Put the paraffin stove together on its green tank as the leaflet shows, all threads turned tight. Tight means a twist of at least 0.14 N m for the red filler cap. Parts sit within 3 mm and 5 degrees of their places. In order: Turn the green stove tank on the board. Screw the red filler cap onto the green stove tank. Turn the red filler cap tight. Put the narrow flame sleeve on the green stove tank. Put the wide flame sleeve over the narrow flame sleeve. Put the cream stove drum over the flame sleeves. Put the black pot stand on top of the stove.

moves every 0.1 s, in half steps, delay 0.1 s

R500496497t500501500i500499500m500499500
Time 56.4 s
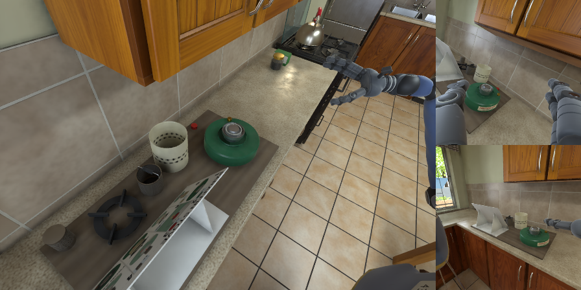C549 R613595421401507508505466594152t500408677i515590678m485590678e733665343

R485498502498496499500t500509500i500491500m500491500
R463500512495488496500t500512500i500488500m500488500
R443498522500478494500t500511499i500489499m500489499
R431496527508472497500t500508499i500490499m500490499
R429494526517472499500t500506500i500489500m500489500
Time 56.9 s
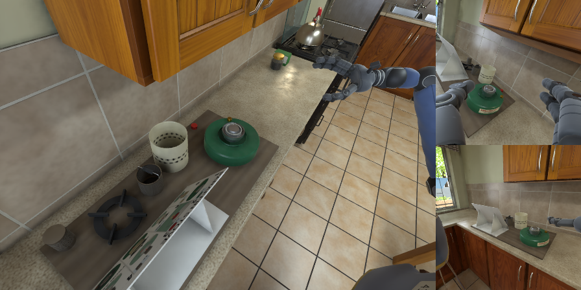C549 R603596425401509496493466594132t500421677i515576678m485576678e733657351

R435494522526472501500t500506500i500495500m500495500
R440494522534472506500t500506500i500495500m500495500
R445494520540472512500t500499500i500496500m500496500e496410555
R453496517539476513500t500510502i500487501m500487501e499416544
R465496512535482515500t500503500i500499500m500499500e495438533
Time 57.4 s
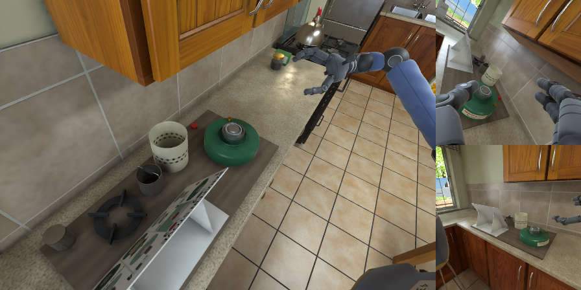C549 R586595432405510471471440575115t500428677i515566678m485566678e731633370

R472494510532486515500t500508500i500496500m500496500
R474494509532486515500t500498499i500505500m500505500
R472496507534486516500i500504500m500504500
R472496507534488516500
R472496507537486519500e457494534
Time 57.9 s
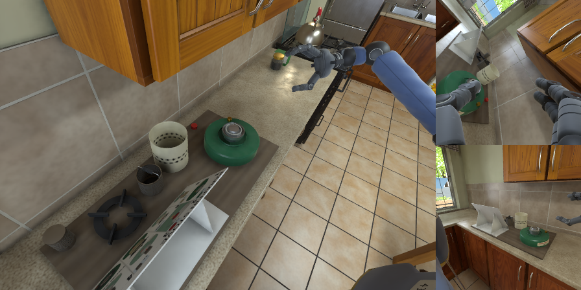C549 R579595435409508460472416547110t500432677i515565679m485565679e727619380

R472498507544484526500e439514539
R469498508549484530500e433512542
R468496506551484529500e446486537
R470494503553484531500e460464534
R473494503555484535500
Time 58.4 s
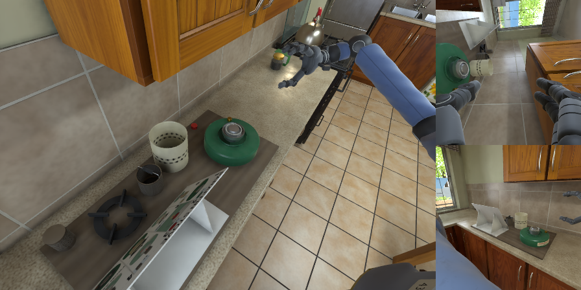C549 R571595438414505449493400503111t500432677i515566678m485566678e713619389

R473498503558486537500
R475498502562486541500
R476498500562486544500
R477498499564488546500
R479498497567488545500
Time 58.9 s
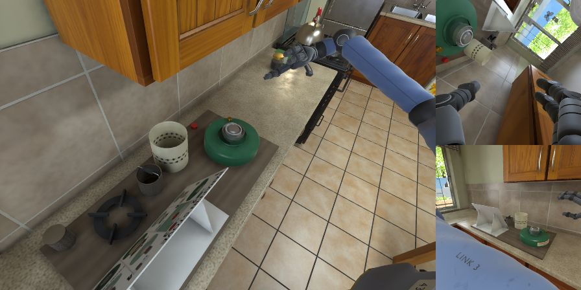C549 R564595439420504440533419451111t500432677i515566678m485566678e704608397

R481496494570488548500
R481498491570488548500
R484500488570488548500
R486498485572488548500
R488498484572486545500
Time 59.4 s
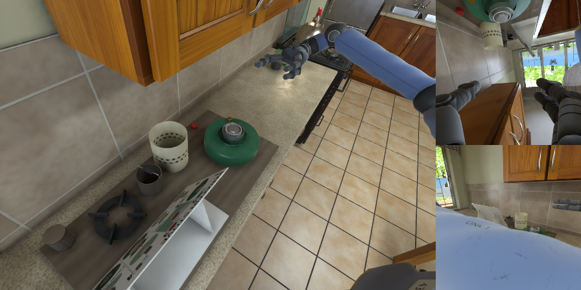C549 R559596438425510435564487424111t500432677i515566678m485566678e700594401

R490498481572486542500
R492498479572486539500
R494498476573484538500
R495496472575482536500
R494498468577482533500
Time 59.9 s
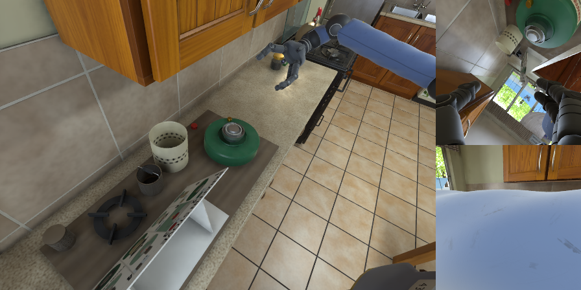C549 R557597434428526436564560452111t500432677i515566678m485566678e701579401

R494496465578480529500
R496494462578480523500
R498494460576480519500
R497494458576480516500
R493492457576480511500
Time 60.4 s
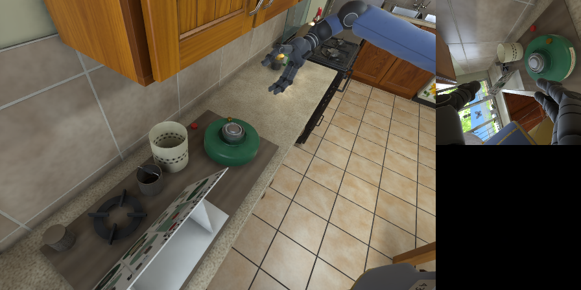C549 R556597425429551451547586520111t500432677i515566678m485566678e707567397

R492490455573480508500e520472486
R489488455571482507500e519474485
R486486456571482504500
R480482453571482501500
R473478455571482501500
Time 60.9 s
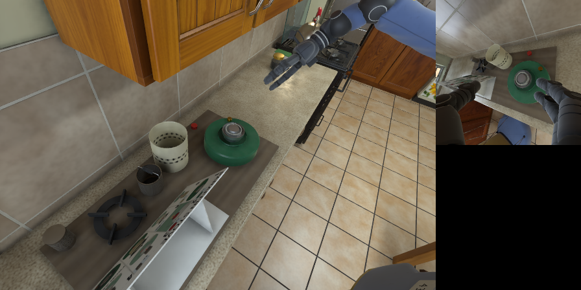C549 R552595414431570482532552579112t500432677i515566678m485566678e713560393

R466474460568480501500
R464472465564478500500
R466474472554480499500e483472504
R469478478543482500500
R479482484526488501500
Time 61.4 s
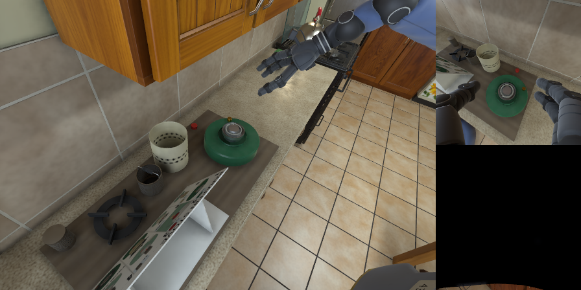C549 R543590406432572512514498599112t500432677i515566678m485566678e708552394

R491490492510496501500
hold
hold
hold
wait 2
R498496493
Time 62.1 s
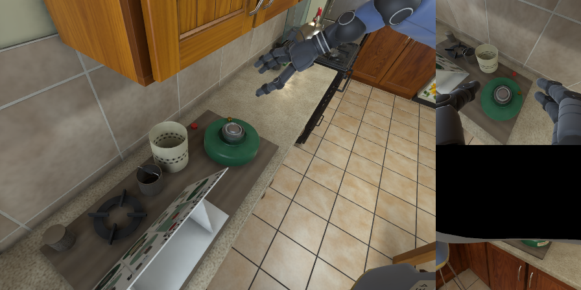C549 R542588405431571515511490599112t500432677i515566678m485566678e706550395

hold
R500496494
hold
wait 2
R498500496
R498506496e507516498
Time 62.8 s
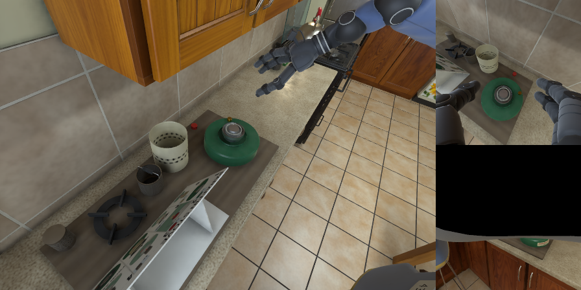C549 R541588405431571515511490599112t500432677i515566678m485566678e706550395

R500518497e507526498
R500528497e507538498
R500536497e506546500
R501544496e506552500
R501544496e507550498
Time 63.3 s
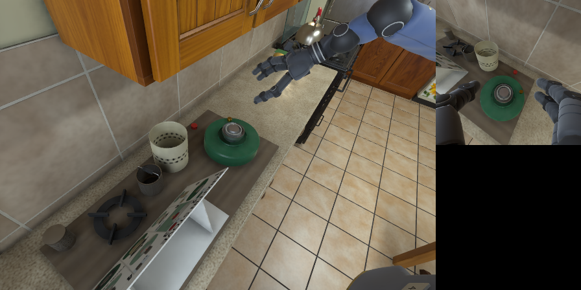C549 R541596405431571515511490599112t500432677i515566678m485566678e706557395

R498544496e507548498
R498540496e506548500
R498534496e506544500
R500534497e507544498
R500538497e507548498
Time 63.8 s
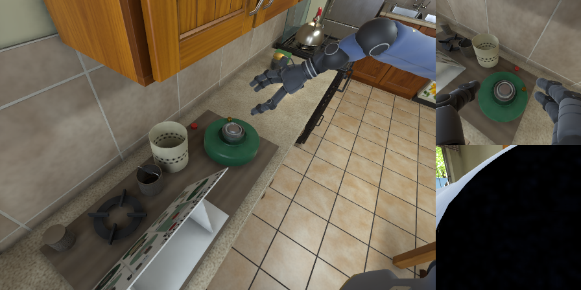C549 R541608405431571515511490599112t500432677i515566678m485566678e706568395

R500540497e506550500
R500538497e506546500
R500530497e505540497
R500536494e505544497
R500540494e506550500
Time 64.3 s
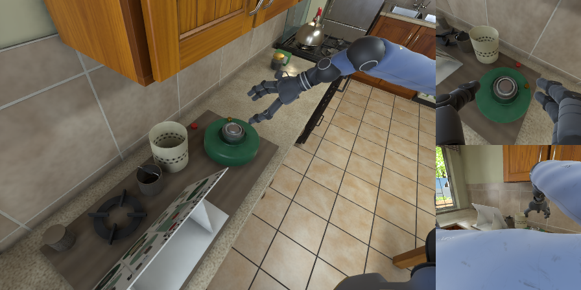C549 R541619405431571515511490599112t500432677i515566678m485566678e706579395

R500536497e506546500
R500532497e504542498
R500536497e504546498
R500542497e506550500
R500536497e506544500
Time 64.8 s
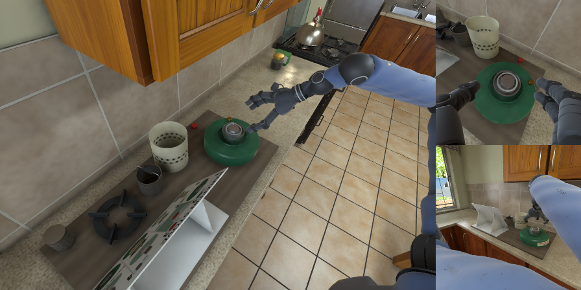C549 R541631405431571515511490599112t500432677i515566678m485566678e706590395

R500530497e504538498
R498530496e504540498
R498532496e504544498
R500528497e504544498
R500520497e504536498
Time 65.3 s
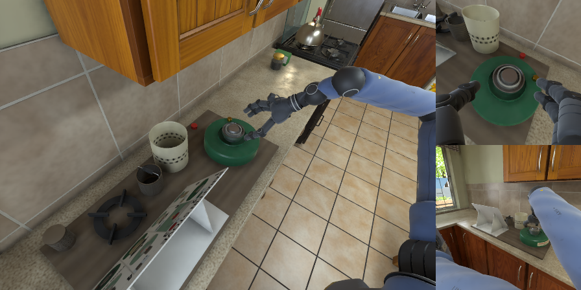C549 R541640405431571515511490599112t500432677i515566678m485566678e706601395

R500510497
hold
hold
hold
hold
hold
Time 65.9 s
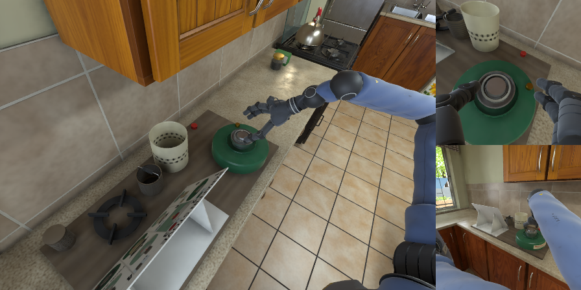C549 R541643405431571515511490599112t500432677i515566678m485566678e706605395

R486502480501496498500
R474510463500492497500
R472522465500494497500
R481530476501496499500t500503500i500497500m500497500
R493534486t500508500
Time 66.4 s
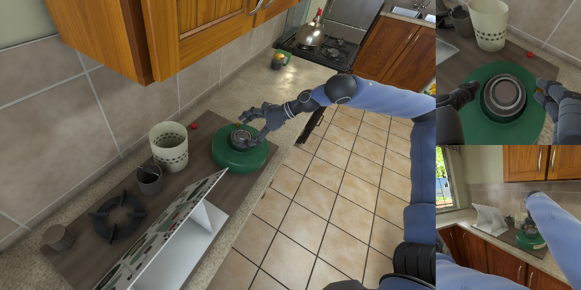C549 R536647399432572512507490599111t500432677i515566678m485566678e701604397

R500532494t500503500i500498500m500498500
R500520497t500507500i500496500m500496500
Rt500497500i500501500m500501500
Rt500505500i500494500m500494500
Rt500500499i500496500m500496500
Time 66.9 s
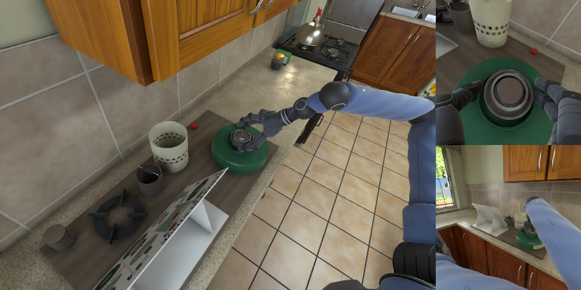C549 R536653398432572512506490599102t500438677i515563678m485563678e701606398

Rt500509500i500489500m500489500
Rt500509500i500489500m500489500
Rt500508500i500489500m500501500
Rt500499500i500498500m500496500
Rt500512499i500491499m500485499
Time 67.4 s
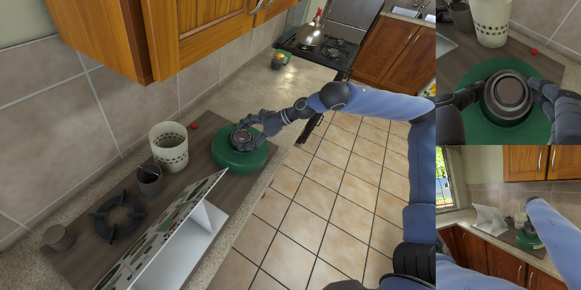C549 R536653398431572512506490599086t500445677i515549678m485558678e701606398

Rt500525496i500482497m500474497
Rt500530496i500480497m500472497
Rt500533494i500477495m500466495
Rt500535493i500476495
Rt500534493
Rm500466495
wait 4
R503496497
hold
hold
R503488497499500499500
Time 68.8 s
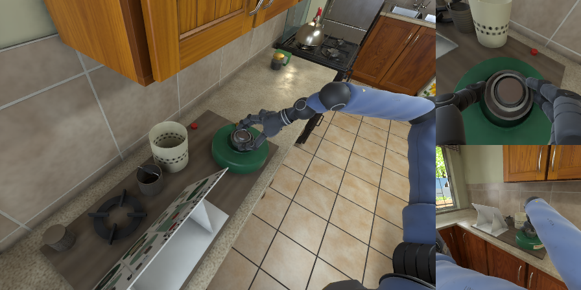C549 R536653398431572512506490599081t500447676i515544678m485556678e701607398

R503480497
R503480497499506501500
R501482496499514502500e500490497
R500488494500524500500e487478499
R500484494501532498500
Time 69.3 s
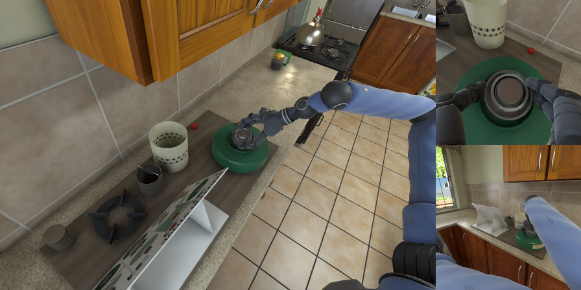C549 R536651399432572516514491599080t500447676i515544678m485556678e700605397

R498486493501540498500
R498490493501546498500
R497492492501548499500
R495492493503548500500e416420498
R495492493503550500500e407388482
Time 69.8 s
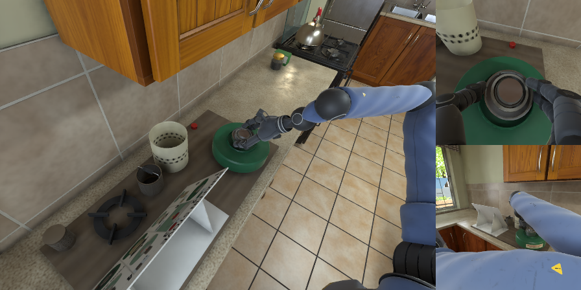C549 R536650398444572541552492585080t500447676i515544678m485556678e686593399

R497490492501550498500e397376468
R498490493501550498500e390388464
R498490496503550497500e382410468
R497490497501548496500e383412458
R496492496501546496500e386400439
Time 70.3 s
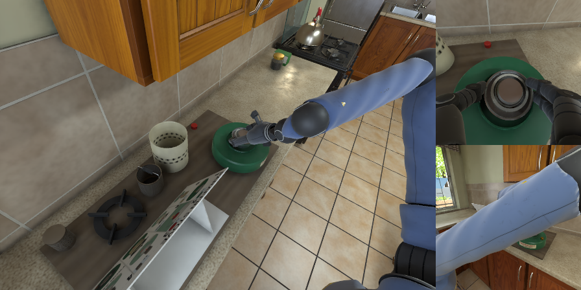C549 R536651399469572561584492553080t500447676i515544678m485556678e658564392

R497490495503546497500e388398425
R497490495503548497500e390408419
R498488496501542498500e405430427
R498490499501536498500e421448438
R500494497501526498500e439464451
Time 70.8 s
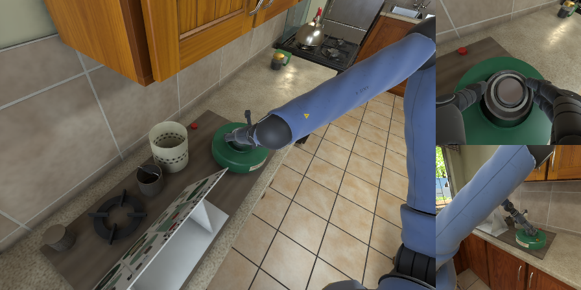C549 R535650399497573569599491514080t500447676i515544678m485556678e629540373

R498498496501518498500e452478463
R500498497501510498500e470484474
R500506497t500531494i500478495m500469496e483488480
R501504496t500514499i500490499m500486500e491492489
R502496494500500500500t500499500i500501500m500501500
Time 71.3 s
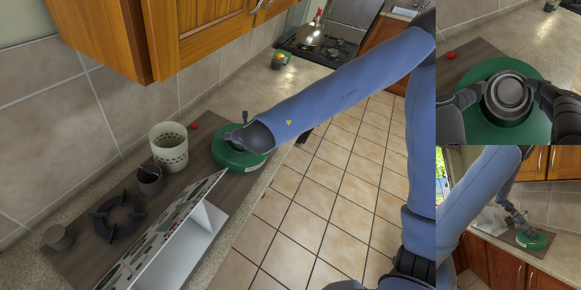C549 R535653400506572569599490502081t500447676i515544678m485556678e618533363

Rt500498500i500502500m500502500
R500496494t500498500i500504500m500503500
Rt500497500i500505500m500503500
R500498497t500492500i500515500m500509500
Rt500491500i500515500m500508500
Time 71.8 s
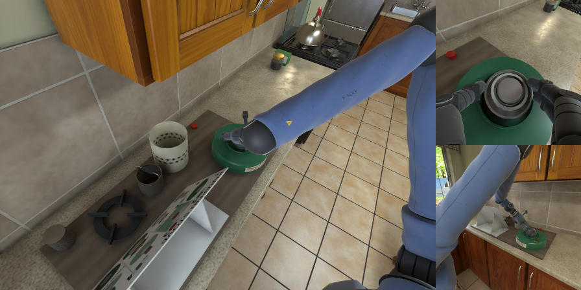C549 R535652399505572569600490502089t500442676i515548678m485560678e617532363

Rt500495500m500503500
Rm500497500
hold
hold
hold
R498468499t500507500i500494500m500495500e510478477
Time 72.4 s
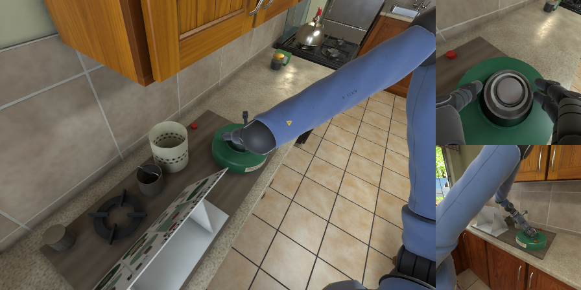C549 R535652399505572569599490502104t500436677i515562678m485563678e617532363

R494440500500496497500t500513500i500488500m500489500e522468466
R478434510501482487500i500488500m500489500e519480479
R459454528502470480500t500507500i500488500m500488500e502496494
R435478547501464477500t500503500i500488500m500488500e482510508
R417496555503462479500t500505500i500488500m500488500e467522519
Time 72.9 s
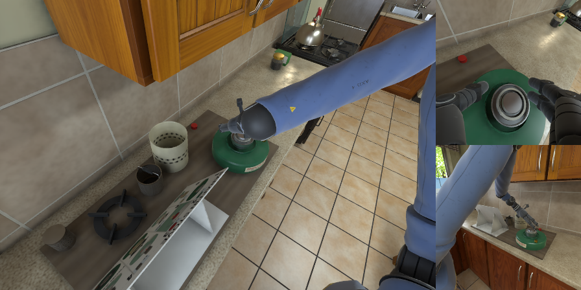C549 R529640404502572570596479518077t500449677i515547678m485549678e620527357

R407516554503466487500t500511500i500488500m500488500e459534528
R406532553501472496500t500512500i500490500m500488500e457542537
R410546551499478501500t500512500i500495500m500495500e460552545
R414554549493482505500t500505500i500496500m500495500e468558552
R418560545484488510500t500505500e478566558
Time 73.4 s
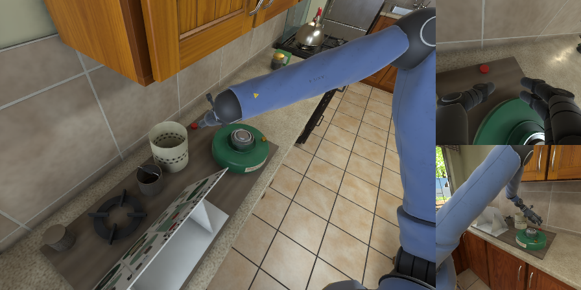C549 R504649420491573568586471542048t500463677i515533678m485534678e608535364

R425562540472492510500t500503499i500497499m500497499e487574566
R440552532461496505500t500512497i500491498m500491498e495592578
R454540528455502500500t500503499i500498499m500497499e491604580
R466530526450504493500t500499501i500502501m500502501e468590554
R475518523448504489500i500505501m500504501
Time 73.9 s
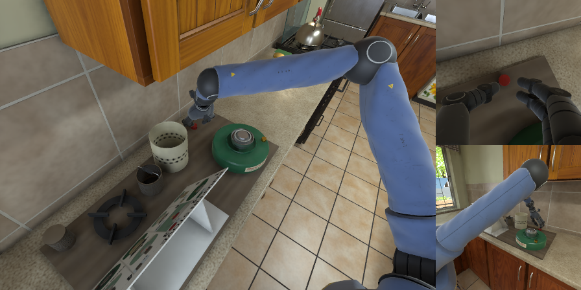C549 R486664429488591540585489551034t500471675i515527677m485527677e603556381

R481506515454502486500e426544496
R487502512461502487500e414534480
R489500509470502489500
R493500508478502491500
R496500502488502495500
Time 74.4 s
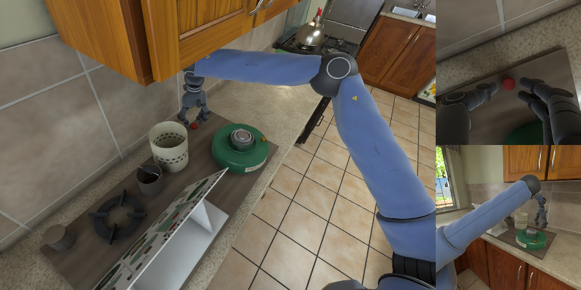C549 R483666433499600503586500551041t500468676i515531678m485531678e584568380

hold
hold
R501496496
hold
hold
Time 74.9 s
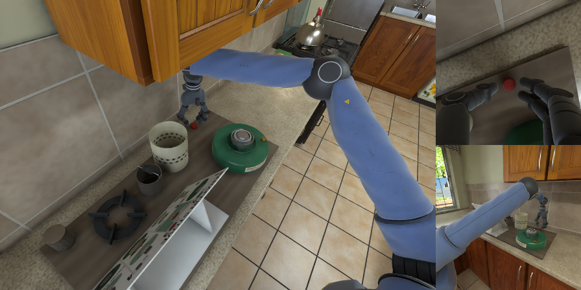C549 R482666433500600500586500550041t500468676i515531678m485531678e579570378

hold
R500498497
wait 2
R501500496
R501504496
R501506496
R500506494
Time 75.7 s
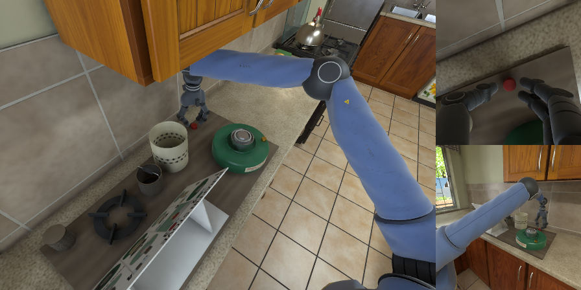C549 R482667433500600500586500551041t500468676i515531678m485531678e579570379

R501506496
R501506496
R501508496
R501508496
R500508497
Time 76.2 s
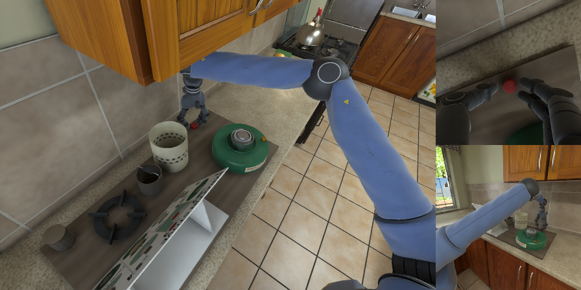C549 R482670433500600500586500550041t500468676i515531678m485531678e580571380

R500508497
R501508498
R501508498
R500496497
hold
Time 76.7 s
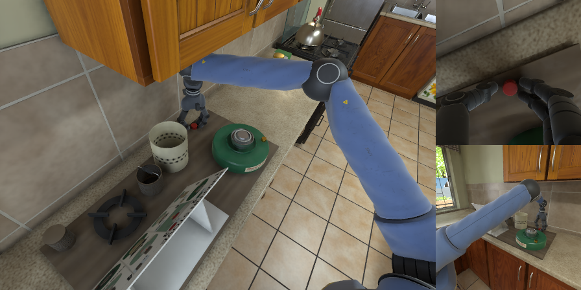C549 R482672433500600500586500551041t500468676i515531678m485531678e580572381

hold
hold
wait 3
Rt500504500i500496500m500496500
Rt500505500m500495500
Rt500505500i500496500
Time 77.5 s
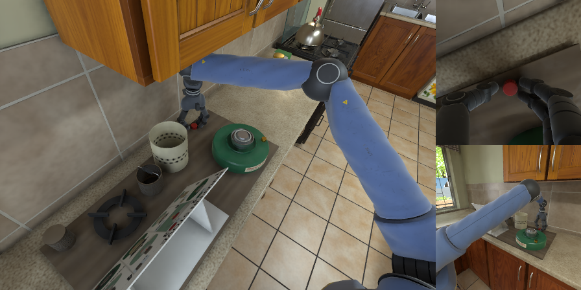C549 R482672433500600500586500550037t500470676i515529678m485529678e580572380

Rt500505500i500496500m500495500
R500496497t500505500i500496500m500495500
Rt500505500i500496500m500495500
Rt500505500i500496500m500495500
Rt500501500i500496500m500495500
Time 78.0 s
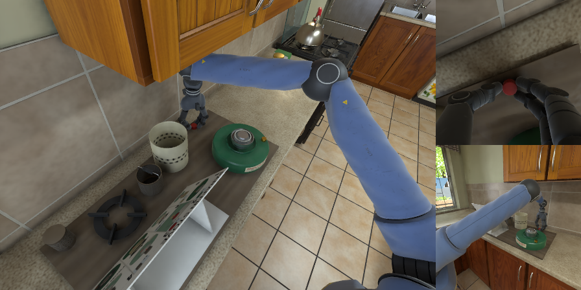C549 R482672433500600500586500550023t500477677i515523678m485522678e580572380

Rt500499500i500496500m500501500
Rt500504499i500499500m500497499
Rt500510497i500496499m500494498
Rt500511496i500495498m500493498
hold
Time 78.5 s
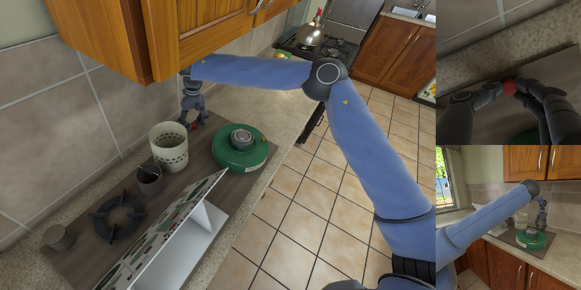C549 R482672433500600500586500550020t500479677i515522678m485521678e580572380

Rt500509497i500493498m500492498
hold
hold
R503474497502500501500
R505456497505500504500
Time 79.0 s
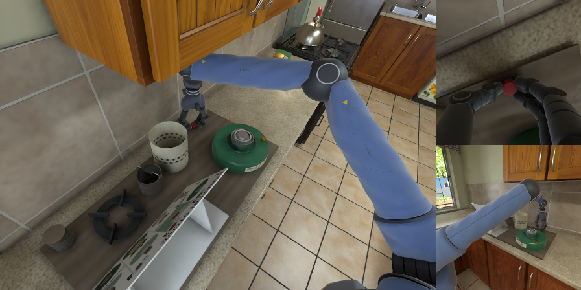C549 R482672433500600500586500550020t500479676i515521678m485521678e580572380

R514460493518496510500
R522478493529490515500
R529484491538488520500m500491497
R532488491544486523500t500511496i500492497
R545484489547484523500t500512496i500491497m500490496
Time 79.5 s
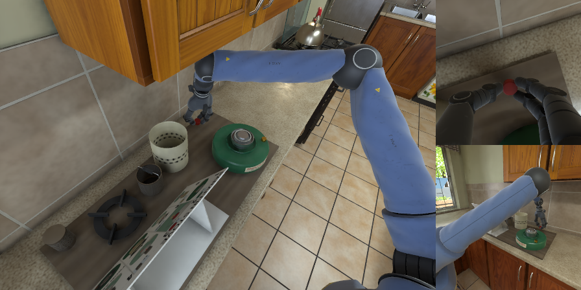C549 R487664433487596524583497556019t500479676i515521678m485521678e600563384

R556476488544482517500m500489496e618488524
R575460491536480510500e621506529
R589448496526480501500t500508498i500494498m500493498e625524533
R599442497512480495500t500510496i500493497m500492497e618518521
R600444495501482487500t500511496i500492497m500491497
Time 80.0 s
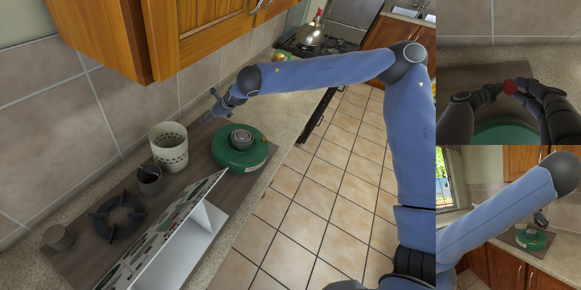C549 R507655432471582550572485568019t500479677i515521678m485520678e634561391

R603446486493482481500t500513495i500491497m500490496
R601454482487484478500e578482484
R601464477482484478500e569476476
R597472471480484477500e560480478
R596478464477482475500e550490486
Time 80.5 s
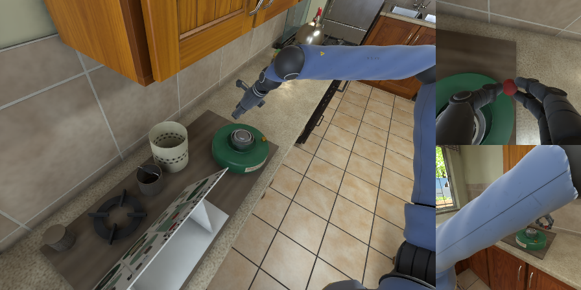C549 R535643427477590538556481580019t500479676i515521678m485520678e660557387

R595486456474482475500e542494489
R584500444472482475500e527484481
R571512435471484475500e513472474
R554518433473486479500e502478483
R540522437476488482500
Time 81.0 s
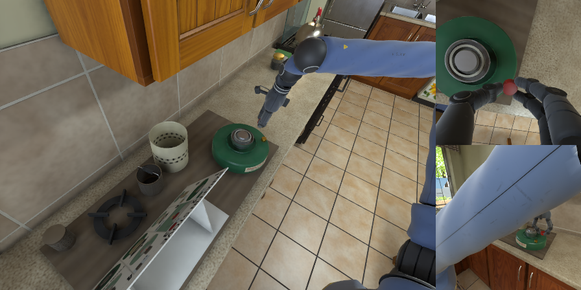C549 R558644413491599514539490592019t500479676i515521678m485520678e672552381

R528522447481492486500
R516518461485494490500
R508508475
R502500489t500510496i500492497m500491497
Rt500508497i500494498m500493498
